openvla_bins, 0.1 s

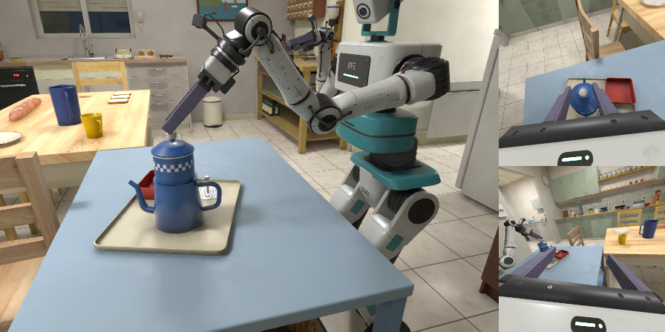R 130 -487 1328, -81 38 -44, -48 -2 88, 128. L -167 -92 688, -67 71 21, -11 -37 92, 52. Camera 1254, 0 -93 -38

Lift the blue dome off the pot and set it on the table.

128 128 128 128 128 128 255 128 131 129 128 128 128 104
